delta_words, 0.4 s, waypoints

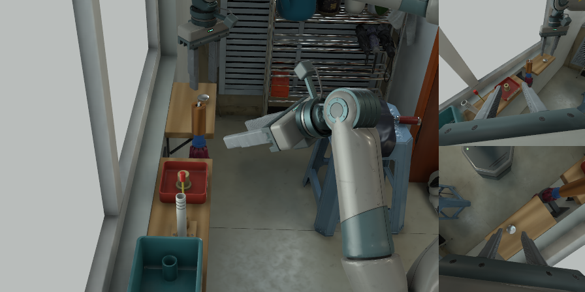R -29 762 1269, -1 100 -1, -75 -2 -66, 52. L 55 644 877, -64 57 52, 64 0 77, 56. Camera 831, 1 61 79, 100 -2 0

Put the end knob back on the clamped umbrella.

R left 2 down 11 away 1 ccw 2 tipright 1 L right 1 up 1 away 1 tipaway 0
